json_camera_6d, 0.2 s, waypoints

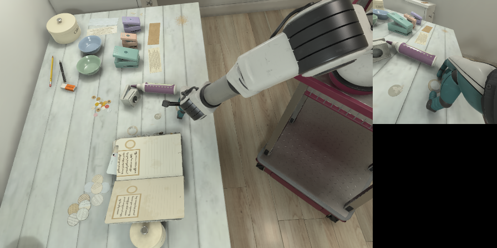R -23 -62 970, -23 46 86, 12 -86 49, 27, tips 16 18 106, 16 76 107, 6 44 74, -10 40 66. Camera 1552, -7 -50 -86
{"arm": {"position": [-0.023, -0.062, 0.970], "rotation": [-0.965, -0.216, -0.149, 0.117, -0.862, 0.492], "gripper": 0.027, "thumb": [0.016, 0.018, 0.106], "index": [0.016, 0.076, 0.107], "middle": [0.006, 0.044, 0.074], "ring": [-0.010, 0.040, 0.066]}}

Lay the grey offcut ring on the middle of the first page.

{"arm": {"position": [-0.023, -0.060, 0.971], "rotation": [-0.965, -0.216, -0.150, 0.117, -0.862, 0.493], "gripper": 0.027, "thumb": [0.015, 0.017, 0.106], "index": [0.016, 0.076, 0.108], "middle": [0.006, 0.044, 0.073], "ring": [-0.010, 0.040, 0.066]}}
